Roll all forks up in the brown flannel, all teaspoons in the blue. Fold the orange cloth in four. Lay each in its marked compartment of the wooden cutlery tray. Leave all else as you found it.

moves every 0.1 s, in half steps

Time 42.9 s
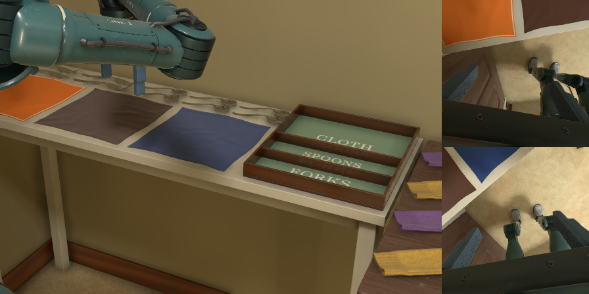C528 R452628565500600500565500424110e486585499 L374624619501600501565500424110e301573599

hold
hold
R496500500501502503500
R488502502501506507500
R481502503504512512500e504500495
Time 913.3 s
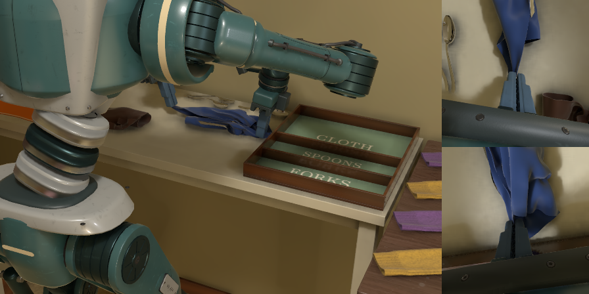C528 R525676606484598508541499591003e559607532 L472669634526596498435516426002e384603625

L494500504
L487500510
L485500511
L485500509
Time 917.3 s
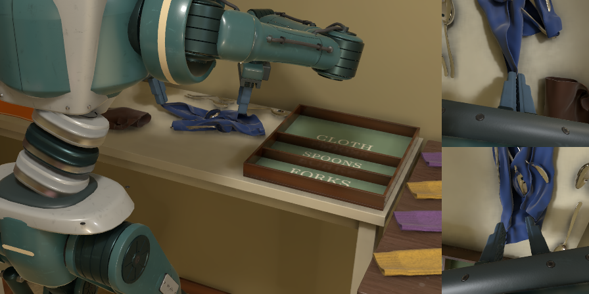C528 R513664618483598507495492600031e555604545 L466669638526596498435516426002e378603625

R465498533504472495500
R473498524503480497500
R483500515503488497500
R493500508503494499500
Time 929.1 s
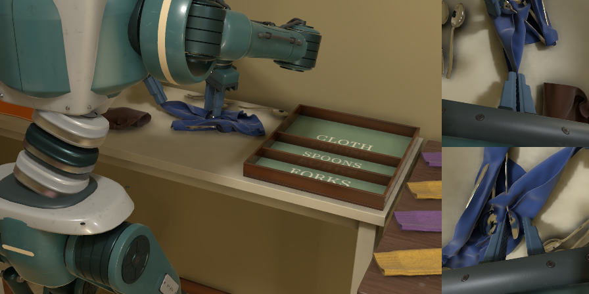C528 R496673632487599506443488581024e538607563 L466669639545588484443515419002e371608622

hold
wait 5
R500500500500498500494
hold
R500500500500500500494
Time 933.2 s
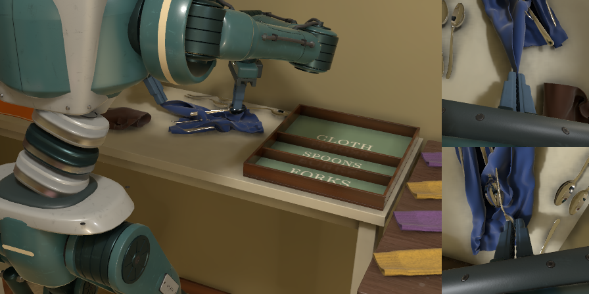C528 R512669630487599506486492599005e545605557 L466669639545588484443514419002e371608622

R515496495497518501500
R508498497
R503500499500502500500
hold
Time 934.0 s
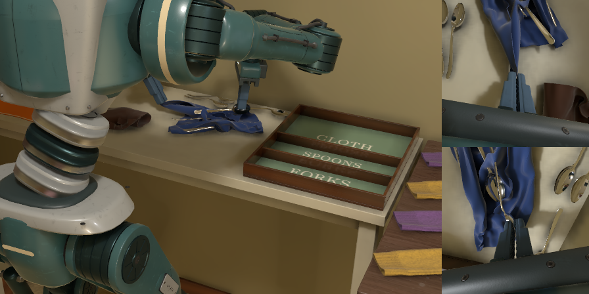C528 R515668629487599506494493600005e546605555 L466669639545588484443515419002e371608622

R531494487497514501500
R537494485497518501500
R533494488497516501500
R525496491497510501500
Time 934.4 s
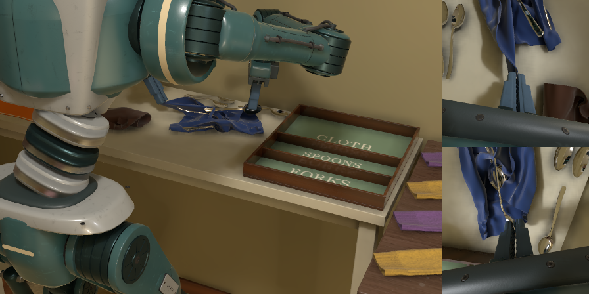C528 R521667626487599506506495600005e550605552 L466669638545588484443515419002e371608622

R515498495498506499500
hold
hold
hold
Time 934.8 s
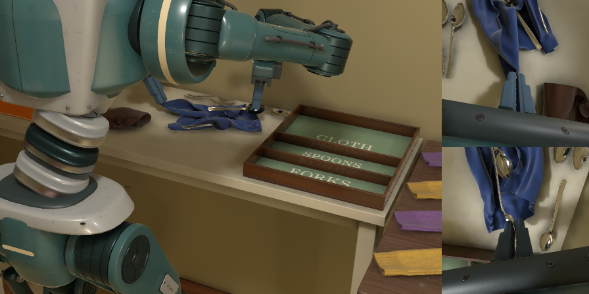C528 R523667626487599506508495600005e550604551 L466669639545588484443514419002e371608622

hold
R508498497500502500500
R516498493500504500500
R525496491500506500500
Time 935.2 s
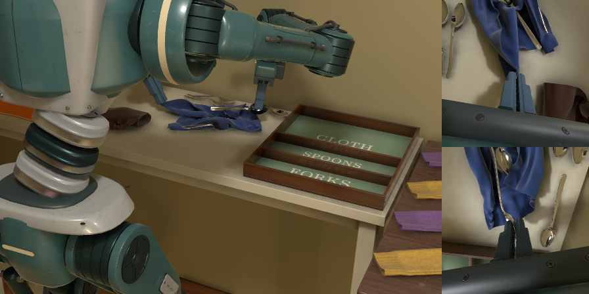C528 R525666625487599506510495599005e551604550 L466669639545588484443514419002e371608622

R531494489499508502500e515488485
R528494490499506502500
R520496493500504500500
R510498497
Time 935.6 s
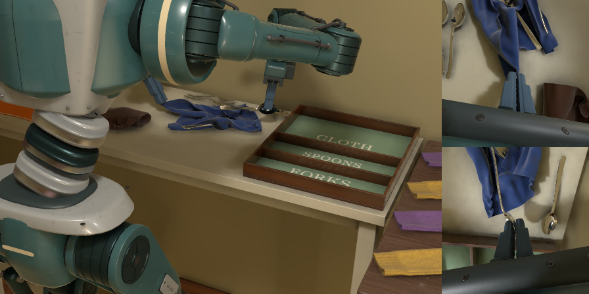C528 R530665623487599506514495599005e554602547 L466669639545588484443514419002e371608623

R503498499
hold
hold
R500500500
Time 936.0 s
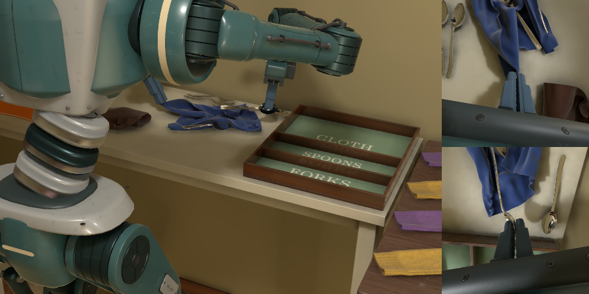C528 R531665623487599506514496599005e554602547 L466669639545588484443515419002e371608623

hold
hold
hold
hold
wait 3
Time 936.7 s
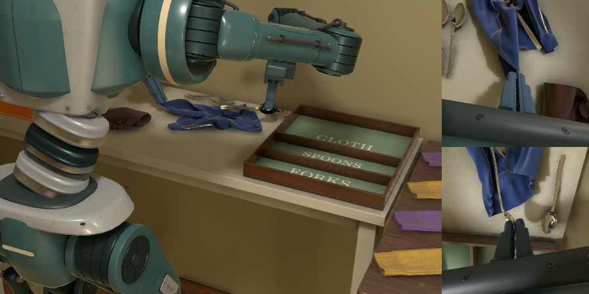C528 R531665623487599506514495599005e554602547 L466669639545588484443514419002e371608623

hold
hold
hold
hold
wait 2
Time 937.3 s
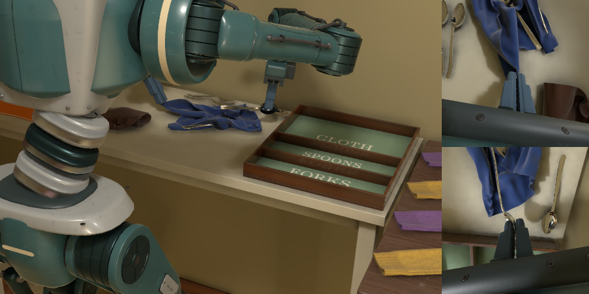C528 R531665623487599506514495599005e554602547 L466669639545588484443514419002e371608623

hold
hold
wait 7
R502500501
R503500503
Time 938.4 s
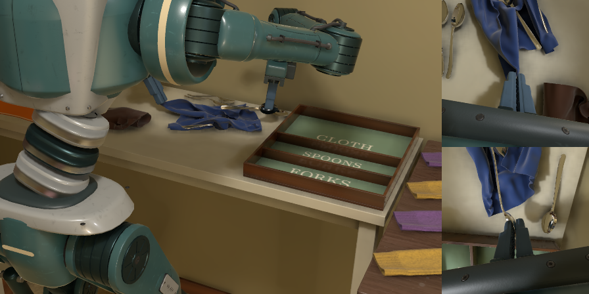C528 R531665623487599506514496599005e554602547 L466669639545588484443514419002e371608623

R504502506
R505502509
R507502509
R509502510
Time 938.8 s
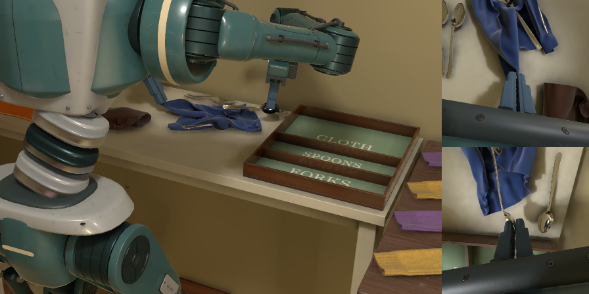C528 R532666625487599506514496599005e553602548 L466669639545588484443514419002e371608623

R509502510
R509502510
R509502510
R507504509500502500500
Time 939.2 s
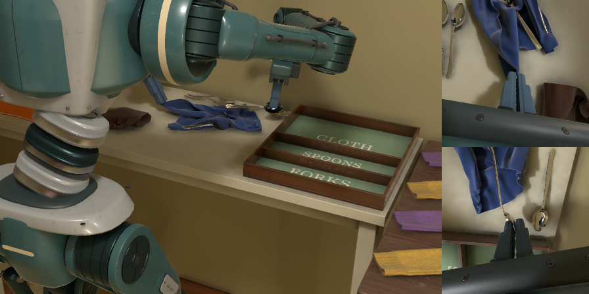C528 R534666627487599506514496599005e552603550 L466669639545588484443514419002e371608623

R505504509501506498500
R503504508503512499500
R506506507503522497500
R506506507506528496500
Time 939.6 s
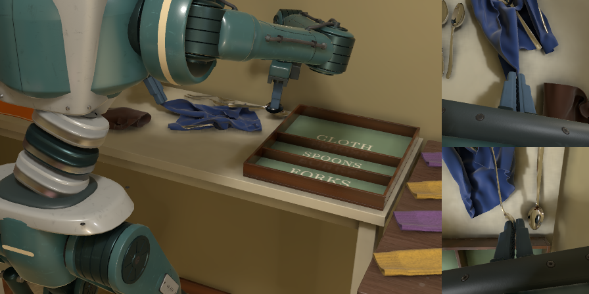C528 R535668629490599510527493596005e551603550 L466669639545588484443514419002e371608623

R506506507506534496500
R504506506506536496500
R504508506506534496500
R502508505506530496500
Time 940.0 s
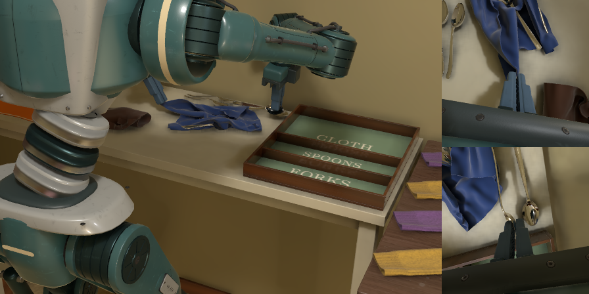C528 R536669631496599516550488586005e552604548 L466669639545588484443514419002e371608623

R502506505505524498500
R501506503503516499500
R500508500
R500510500500502500500
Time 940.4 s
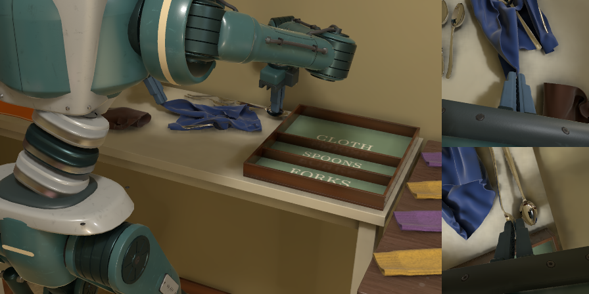C528 R536671631498598518559486580005e552606548 L466669639545588484443514419002e371608623

R500512500
R500512500
R500512500
R500510500
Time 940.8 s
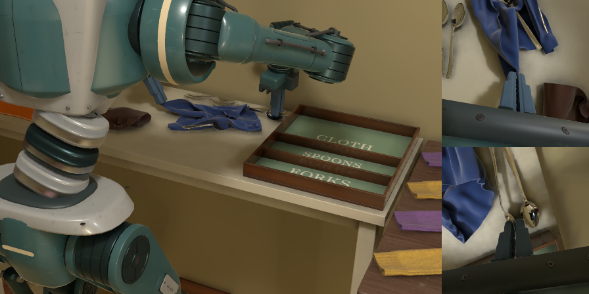C528 R536673631498598518559486580005e551607548 L466669639545588484443514419002e371608623

R500510500
R500508500
R500506500
R500508500
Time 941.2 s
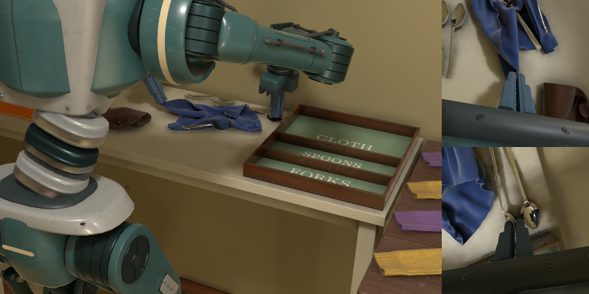C528 R536674631498598518559486580005e551607548 L466669638545588484443515419002e371608623

hold
hold
hold
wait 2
R498508499500500500510
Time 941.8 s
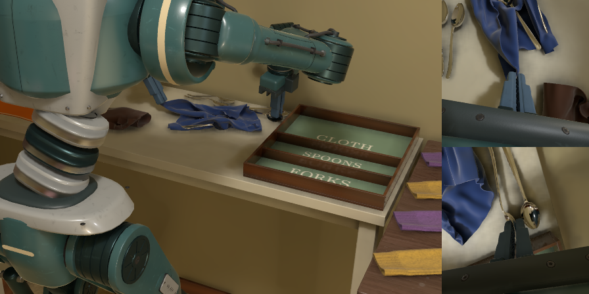C528 R536674631498598518559486580005e551607548 L466669638545588484443515419002e371608622

R498506499500500500503
R500504500500500500504 L500500500
R502496501
R502492501500500500504
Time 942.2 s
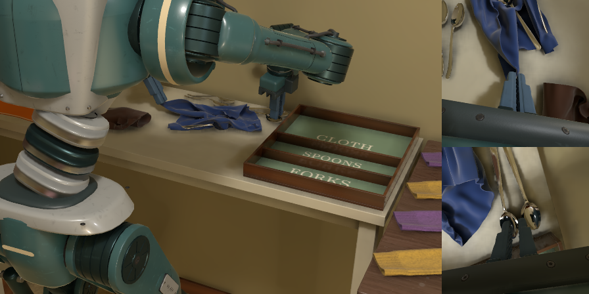C528 R536675631498598518559486580015e551608548 L466669638545588484443515419002e371608623

R500488500e504488502
R498484499
R495474496
R492466493500500500505
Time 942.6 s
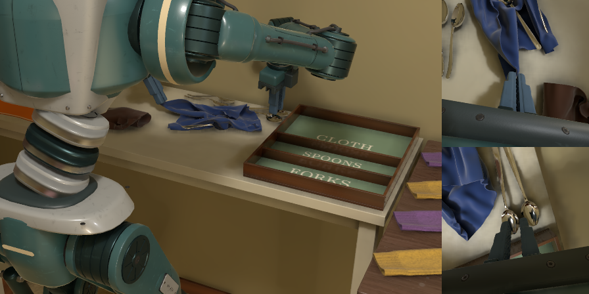C528 R536670631498598518559486580019e552605548 L466669639545588484443514419002e371608622

R492466494
R495474496
R497486497
hold
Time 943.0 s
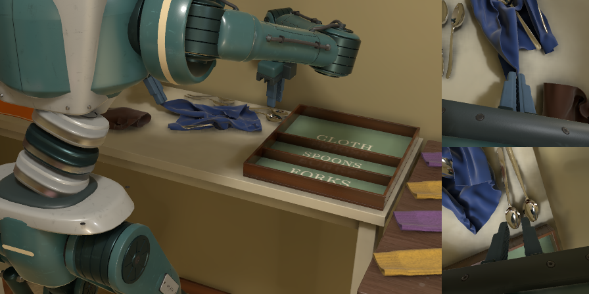C528 R535665630498598518559486580020e554603547 L466669638545588484443514419002e371608622

hold
hold
hold
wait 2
R496500500500498500500
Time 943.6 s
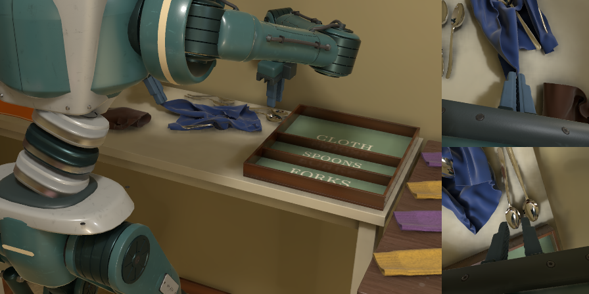C528 R535665630498598518559486580020e554603547 L466669638545588484443514419002e371608622

R491500501500494500503
R487502499500488500500
R481502499498482499500
R475502498498478499500
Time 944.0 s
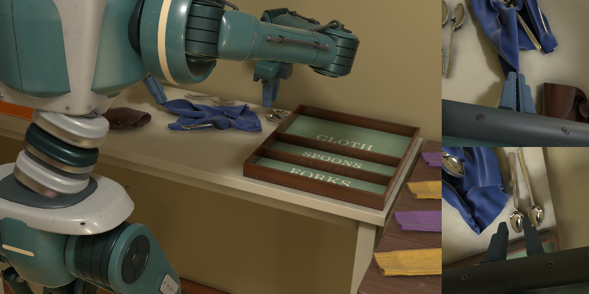C528 R532666629497598517551487585023e553603548 L466669638545588484443514419002e371608622

R470500499498474499500
R466502499498470499500
R463502500500466500503
R461502499499464502500
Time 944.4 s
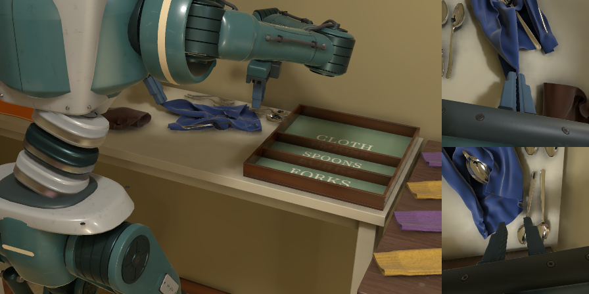C528 R523666629493599515527487595026e552604550 L466669638545588484443514419002e371608622

R460500497497464501500
R458500498498464499500
R458502498498464499500
R462502497498466499500e489496517
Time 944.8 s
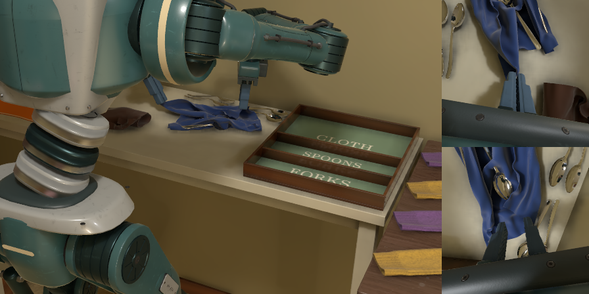C528 R514666628490599511500489599026e549604553 L466669638545588484443514419002e371608622

R464502498497466501503e489494517
R464500498497468501500
R468500500498472499504
R472502499500476500500
